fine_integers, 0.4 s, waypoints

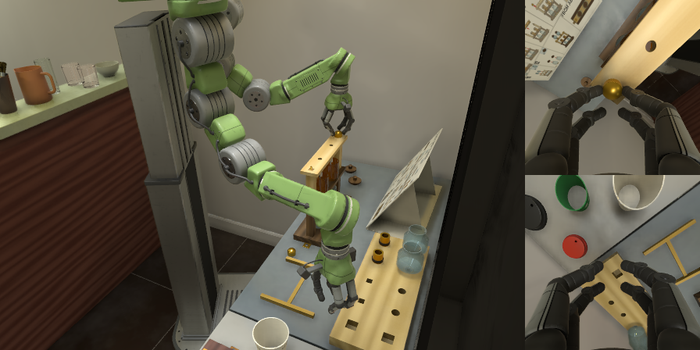R 369 -502 153, 0 0 -100, -48 88 0, 24, tips 19 -20 146, 18 20 147, -18 20 146, -18 -20 147. L 454 185 275, -2 7 -100, -97 -23 0, 25, tips 18 20 147, 18 -21 147, -18 -17 146, -18 17 146. Base. Camera 277 -1140 878, -7 86 -51, 100 5 -6
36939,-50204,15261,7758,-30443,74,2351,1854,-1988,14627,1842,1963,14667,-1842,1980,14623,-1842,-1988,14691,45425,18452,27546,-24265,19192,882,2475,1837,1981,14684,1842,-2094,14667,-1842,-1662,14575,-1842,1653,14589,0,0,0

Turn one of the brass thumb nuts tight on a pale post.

36952,-50195,15268,7760,-30447,68,2350,1849,-1987,14631,1842,1954,14671,-1842,1971,14628,-1842,-1978,14696,45400,18473,27414,-24266,19192,889,623,1820,-1567,12653,1842,2747,11471,-1842,2483,11927,-1842,-2509,11948,-7,-11,-2
